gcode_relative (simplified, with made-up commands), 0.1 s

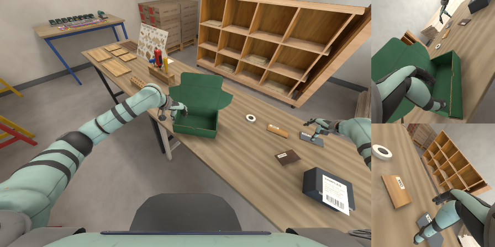R 458 -637 85, 5 -3 -100, 97 -22 6, 81, tips 12 -8 104, 18 85 106, 4 86 105. L 499 29 147, 3 -5 -100, -51 86 -5, 44, tips 12 -11 105, 17 -67 105, 4 -68 105. Base. Head 0 49. Camera 93 -2 610, 62 0 -78, 0 -100 0

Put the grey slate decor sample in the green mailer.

T1 G91 G1 X-1.2 Y-24.2 Z-1.7 A1.1 B1.0 C-5.4 S80.5
T2 G91 G1 X0.0 Y0.0 Z0.0 A0.0 B0.0 C0.0 S43.4
